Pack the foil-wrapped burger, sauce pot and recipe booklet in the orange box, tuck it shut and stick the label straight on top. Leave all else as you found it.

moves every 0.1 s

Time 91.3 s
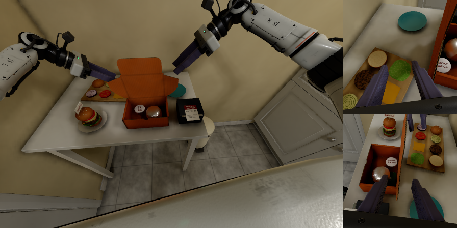C552 R503566364429570494493501600051e595535310 L430586374560571537553500415050e396544274 E487552

R480500505500497500500 L479500496500496500500 B494500483
R481500504501497500500 L480499495500496500500 B495500486
R483500503501497500500 L481500495500497500500 B496500490
R485500502500497500500 L484500495500498500500 B497500493
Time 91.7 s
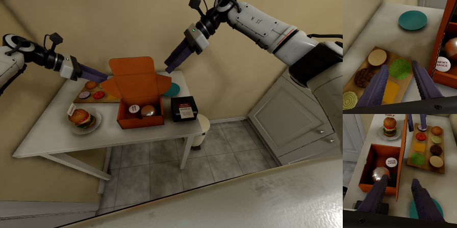C552 R494566366430570491488501599051e586535314 L421586372558571541557500418050e391544270 E487552

R488500500 L488500495500498500500 B499500496
R491500500500499500500 L491500496500498500500
R493500500500499500500e494495502 L493500497e495500497
R495500500500499500500 L495500497500499500500
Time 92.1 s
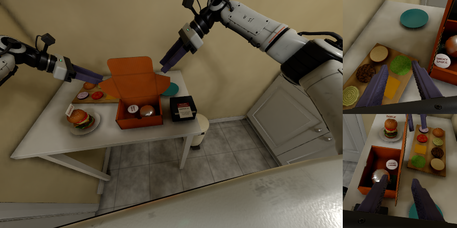C552 R490565366430571489486501599051e582533315 L417586370557571542559500419050e389544267 E487552

R497500500 L497500498
L499500499
R500500500
hold
hold
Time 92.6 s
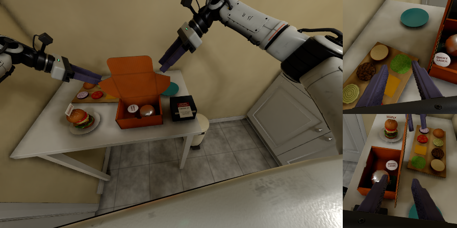C552 R489565366430570489485501599051e581533315 L416585370557571543560500420050e388544267 E487552

hold
Le503509501
Le505514502
Le506514503
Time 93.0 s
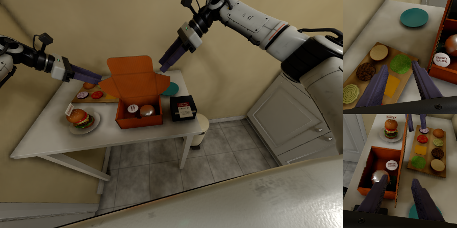C552 R489565366430570489485501599051e581533315 L416585370557571542560500420050e389547267 E487552

Le507514503
L500500500e508514503
Le509513504
Le510512505
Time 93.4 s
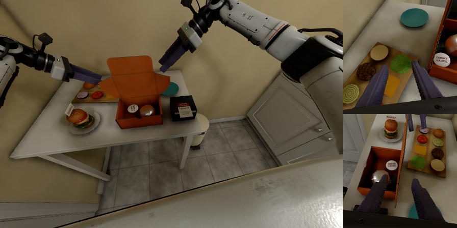C552 R489565366430570489485501599051e581533315 L416585370557571542560500420050e392553269 E487552

Le511512505
Le512512506
Le512510506
Le513509506
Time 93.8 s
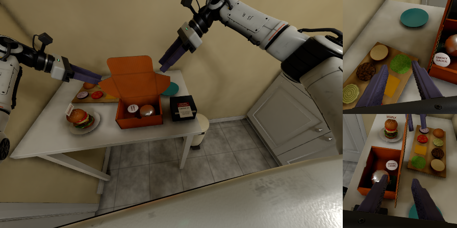C552 R489565366430570489485501599051e581533315 L416585370557570543560500420050e397558271 E487552

Le514508507
hold
hold
L499500500
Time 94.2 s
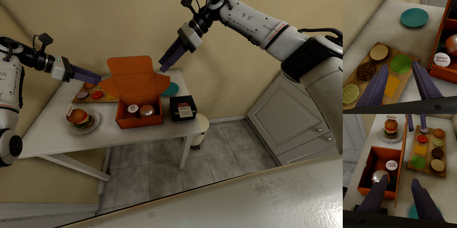C552 R489565366430570489485501599051e581533315 L416585370557571542560500420050e401560273 E487552

hold
hold
R493507499500500500495 L500500499
R486514498500500500487 L501500497
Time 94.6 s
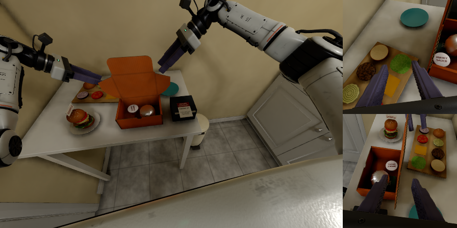C552 R487567366430570489485501599050e581533316 L416585369557571542560500420050e400560273 E487552

R478523496 L501500495
R472528495501500500490 L501501493500501500500e501508497
R469531495 L501500492
R471530496500500500496 L502500493
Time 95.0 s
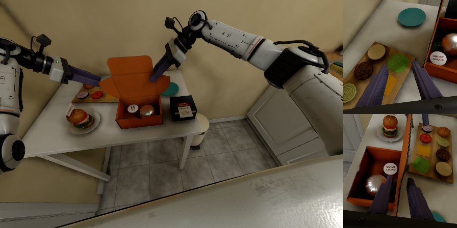C552 R475579364430571489485500599026e575538317 L416585366557571542559501419050e400563271 E487552

R476524496500500500500 L501500495499501500500
R483516497 L501500496
R492509499
L500500499
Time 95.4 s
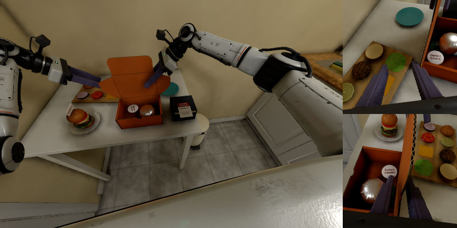C552 R469585363430571489485500599026e570542317 L417585365557571541558500419050e400564270 E487552

hold
R500500500500500500474
hold
hold
hold
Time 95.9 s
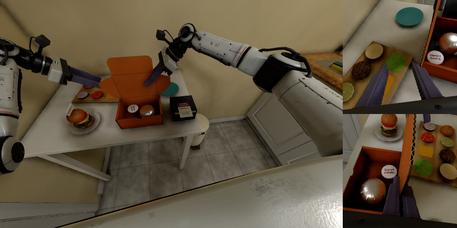C552 R469585363430571489485500599003e569542317 L417585365557571541558500419050e400564270 E487552

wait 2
L501500499
L503500492500503500500
L506500484500506500500
L511500481500511500500
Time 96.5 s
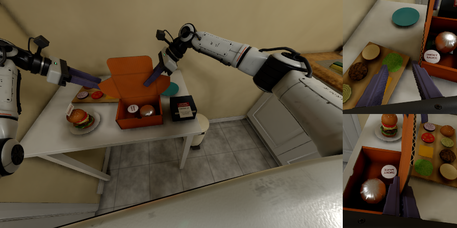C552 R469585363430571489484500599003e569542317 L418585361559571539555500416050e399566269 E487552

L515500482500515500500
L519500487500517500500
L523500492500517499500
L527500497500517499500
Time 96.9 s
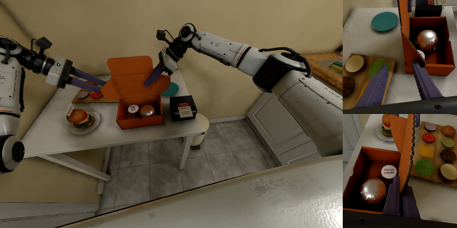C552 R469585363430571489484500599003e569542317 L425585356567571524534500406050e401563272 E487552

L530500501500516500500
L535500505500512500500
L537500507500507500500
L531500507
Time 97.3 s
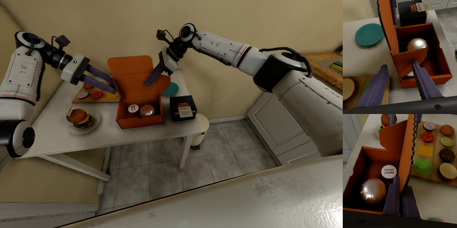C552 R469585363430571489485500599003e570542317 L439585357570571511515500401051e408557279 E487552

L523500505
L512500503
L505500501
hold
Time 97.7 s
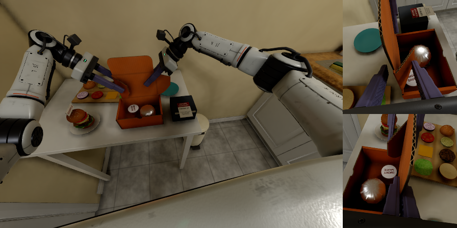C552 R469585363430571489485500599003e569542317 L445585358570571511515500401051e410558279 E487552

R499499499500500500537 L500500500500500500460
L499500501500500500460
L500500501500500500460
hold
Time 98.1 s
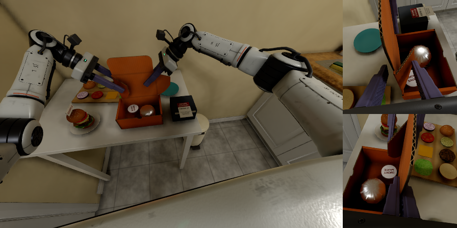C552 R469585363430571489485500599011e570542317 L445585358570571510515500401051e411558280 E487552

R500500499
hold
hold
L500500500500500500460
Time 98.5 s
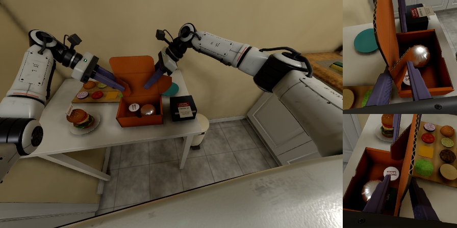C552 R469585363430571489485500599040e570542317 L445585358570571511515500401019e411558280 E487552

hold
hold
hold
hold
R503500501
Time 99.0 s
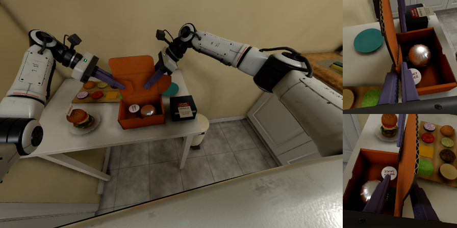C552 R469585363430571489485500599040e570542317 L445585358570571510515500401007e411558280 E487552

R521498503
R540496504
R549494503
R548494500
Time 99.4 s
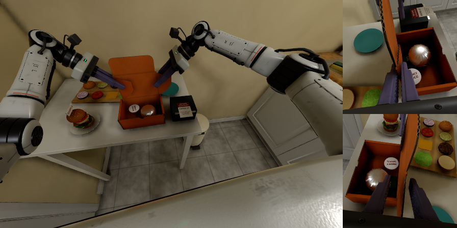C552 R483584364430571490485500599040e580542315 L445585358570571510515500401007e410558280 E487552

R539496492 L500501499502500500500
R528499483501499500500 L500501498504500501500e500514494
R513501475502499500500 L500501496507500501500e497520490
R500503469502500500500 L500501495508499501500
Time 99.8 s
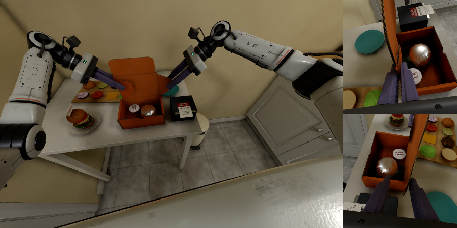C552 R496583358430571491485498599040e595542310 L446585357569571514513506401007e410563278 E487552

R488505468502500500500 L499502495510498501500
R479507472503499501500 L500502495511498501500
R474508479503499501500 L501503494512498501500
R474508484503499500500e493499504 L502503493513499501500
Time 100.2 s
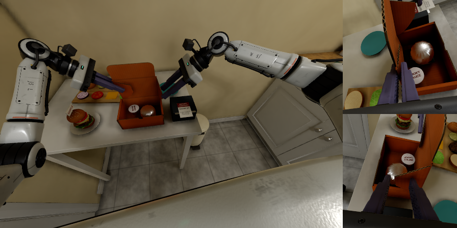C552 R489586346429571495486493599040e598544308 L446586354567569526514522404007e406573270 E487552

R484508488504499501500e497499502 L502504492515499502500
R494509490505499501500 L503505492516500502500
R500511490505500501500 L503506491517500502500
R501513490505500501500 L503507491517500502500
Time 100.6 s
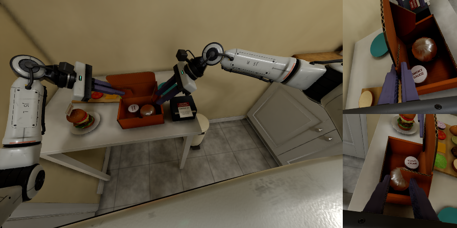C552 R485589342429570500486486598040e600543307 L446587350564564542513545412007e404584258 E487552

R501513492505499501500 L503508492517500501500
R501513493505499501500 L503508492516500501500e505524470
R501513495504500501500 L502508493515500501500e507521472
R503510496503500500489 L502507494513500501500
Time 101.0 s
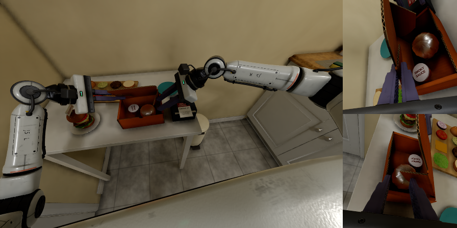C552 R486595338428569505486478597040e603546305 L447590347562554557511566426007e405594245 E487552

R511498500502500500500 L502505497507501500500
R517484504501500501481 L501502499502501500500
R514468512498504501500
R505458518496509502481
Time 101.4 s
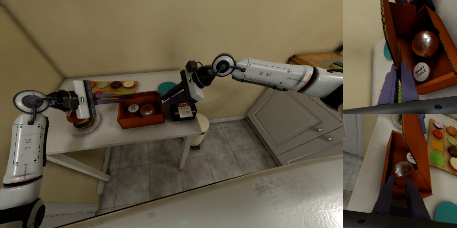C552 R491589340427568507488478597021e607543302 L447591346562550560510571430007e405596241 E487552

R490455517495513503500
R477458510494515503495
R465466501494516503500
R458475492495516503500e472478517
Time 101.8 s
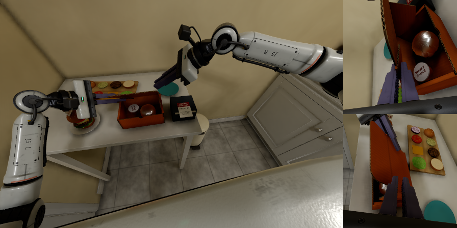C552 R483571345427566517510486598009e601536307 L447591346562550560510571430007e405596241 E487552

R454483485495514503500
R454488482495513503491
R454494480495514503500
R456497479495514503500
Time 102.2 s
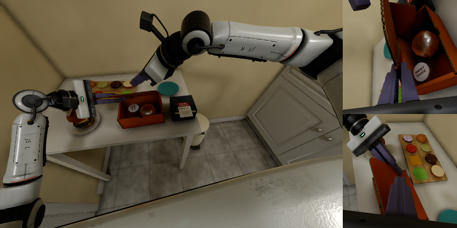C552 R462565337429565527531493595000e585529314 L447591346562550560510571430007e405596242 E487552

R467499483495512503500
R480500489496510503500
R491500495498506502500
hold
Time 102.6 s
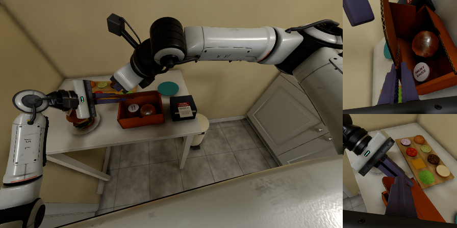C552 R452565331432564534544500590000e573528317 L447591346562550560510571430007e405596242 E487552

hold
hold
hold
R504506496500498500500
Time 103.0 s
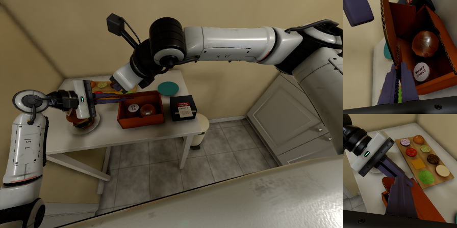C552 R452565332431564534544500590000e573528317 L447591346562550560510571430007e405596241 E487552

R508512492500497500500
R506517488
R502521485
R498526484
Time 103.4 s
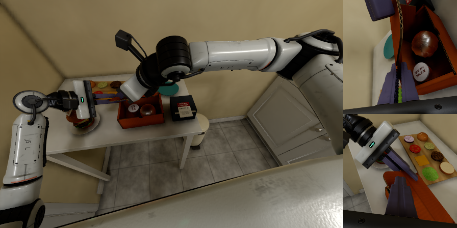C552 R455571327430564533542499591000e576532317 L447591346562550560509571430007e405596241 E487552

R495529485e493514501 Le500499501
R494530491e493514501 L501499502
R495530498
R499530507 L501499501500499498500
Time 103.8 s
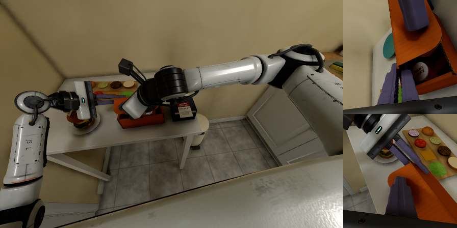C552 R453583324430564533542499591000e573539317 L447592346562551560509571430007e405597241 E487552

R500531511 L501500500502500498500
R503532511 L501501499505500499500
R506531511499500499500 L501503497507500499500
R505525507 L501505496510500500500
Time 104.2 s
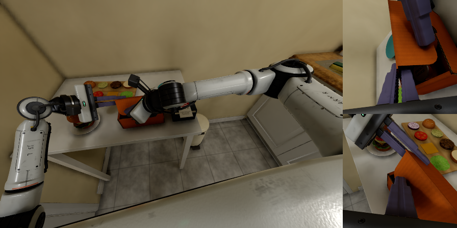C552 R453595328430564532541500591000e575547316 L447593345561546564509577436007e406599237 E487552

R504518502e502506499 L501506495512500501500
R503511499 L501507495512500502500
R503506498 L501507495512501502500
R502502496 L501509495513501502500
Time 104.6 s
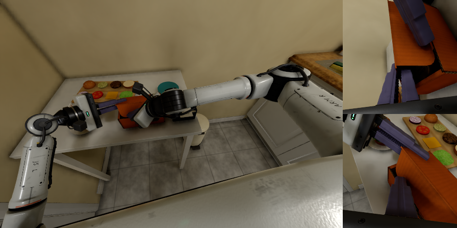C552 R455600326430564531541500591000e576549315 L448595344560535572507588452007e410604227 E487552

R502497493 L501509495512501502500e514509480
R504488491 L501507497507501501500
R507480490 L500503499
R509468499 L499502500500500500500
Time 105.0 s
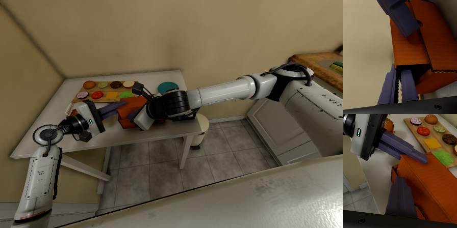C552 R457595323430564532542500591000e577547315 L448597343559527576505593463007e414606222 E487552

R508462510e510472501
R504476528e507478500
R499497542e503490500
R497511546e500500500
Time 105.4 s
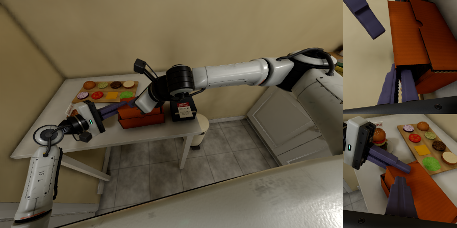C552 R458586334431564532542500591000e580539316 L448597343559527576504593463006e414606222 E487552

R498515540e496502501
R499515522e499506500
R500512506e498507500
R500507499e499503500 L500501500
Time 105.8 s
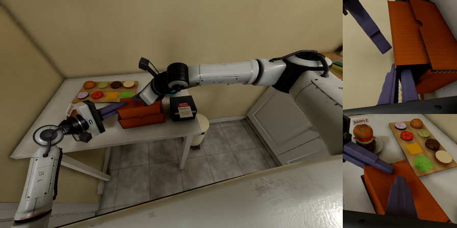C552 R458592344430564532542500591000e579541316 L448597343559527576504593463006e414606222 E487552

Re499502500
hold
R500500500
L500501500499500500516
hold
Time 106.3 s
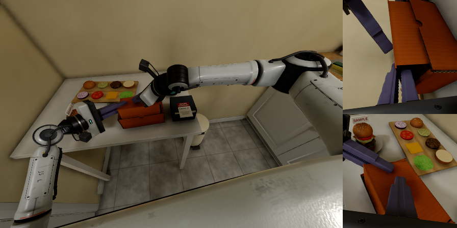C552 R458592344430564532542500591000e579541316 L448597343559527576504593463006e414606222 E487552

hold
hold
hold
hold
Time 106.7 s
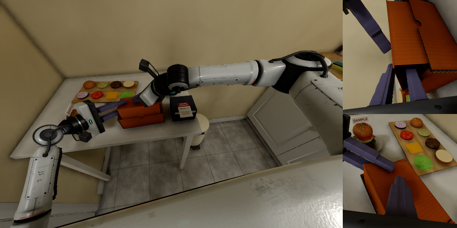C552 R458592344430564532542500591000e579541316 L448598342559528575504593462023e414606222 E487552

L498499499
L488496494
L476493489
L467492484
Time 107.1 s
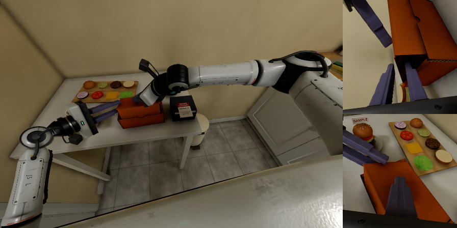C552 R458592344430564532542500591000e579541316 L441596339559528576504593462022e410605219 E487552

L463492482
L471493486
R500502500 L481493494500500499497e494496498
R500506498500499500500 L490494501495499497500e494496507
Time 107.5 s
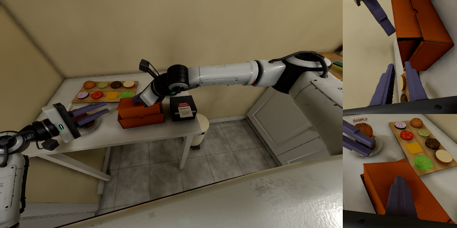C552 R458592344430564532542500591000e579541316 L429593334560528575506592462022e405602215 E487552

R500513496 L496494505489498495500
R499518494 L503496509485497494500
R498520493 L508497511484497494493
R497517493 L509497511483497493500
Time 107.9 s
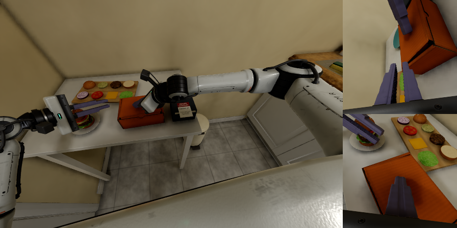C552 R458600341430564532541500591000e579546315 L431591338560539570515580443012e400599222 E487552

R498511496 L509497510483497493497
R499505498 L510498510483497493500
R501500500499500500500 L510498509482497493500e499491528
R503489499498500501500 L511498509482497492500
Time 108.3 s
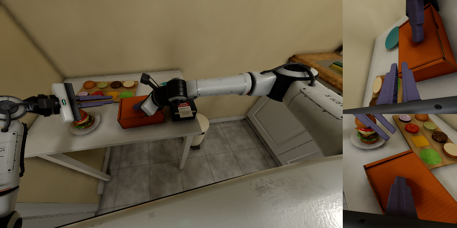C552 R458601340430564531541501591000e579548315 L435590342562550561526560425009e397594234 E487552

R505479496497502503510 L511498509483497492491
R510482490494505507507 L511498508483497493500
R516491485490507510509 L511499507483497493500
R519497484489508512500 L511501506483496493500
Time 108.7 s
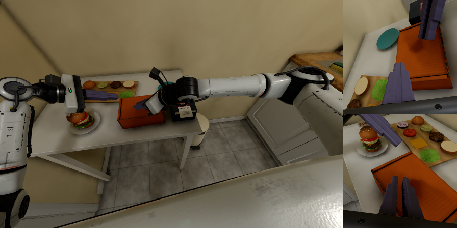C552 R463595336425559530547516587010e586549312 L440589346565557550536535413000e398589246 E487552

R519500484489508513500e531519482 L512502505483496493500
R519502484488508513507e530518480 L512502505483497493500
R520502486488508512507e529518478 L511502504484497493500
R520503487488508512500e529520475 L510503503486497494500
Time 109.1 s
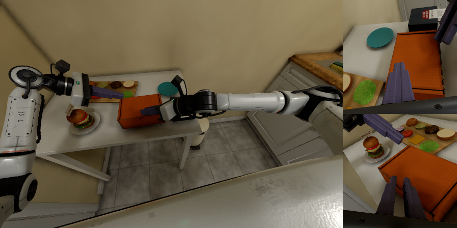C552 R472595329419550530552540575015e600557304 L445590348569561538543508410000e401585255 E487552

R520504487489509512503e527518474 L508503502489498495500
R521505488489509512500e526519470 L504502501494499498500
R521505490489508513504e525522465 L501500500
R522506491488508513500e524522461
